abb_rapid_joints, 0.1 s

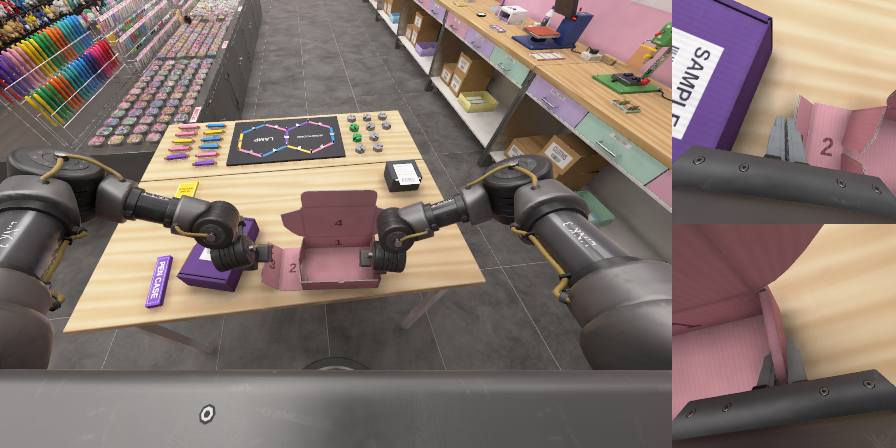R joints 75 14 -121 103 -56 -47 -7, 485 -121 20, 44 1 -90, 3 -100 0, 9. L joints 80 32 -123 116 -51 -51 -14, 481 233 62, 47 1 -88, 1 -100 -1, 2. Torso joints 828. Base. Head 0 54. Camera 121 1 715, 59 0 -81, 0 -100 0
T_ROB_R: MoveAbsJ [74.9,14.4,-120.6,102.9,-56.2,-47.4,-6.8], vmax, fine, tool0;
T_ROB_R: g_MoveTo 9.1;
T_ROB_L: MoveAbsJ [80.4,32.5,-123.1,116.1,-50.9,-51.1,-14.5], vmax, fine, tool0;
T_ROB_L: g_MoveTo 1.9;
Set_torso [828.2];
Set_base [0.0,0.0,0.0];
Set_head [0.1,54.0];

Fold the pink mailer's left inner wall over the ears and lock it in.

T_ROB_R: MoveAbsJ [74.0,14.1,-121.2,102.3,-54.7,-50.1,-6.9], vmax, fine, tool0;
T_ROB_R: g_MoveTo 0.0;
T_ROB_L: MoveAbsJ [82.4,27.4,-121.6,117.2,-59.0,-49.0,-4.2], vmax, fine, tool0;
T_ROB_L: g_MoveTo 18.0;
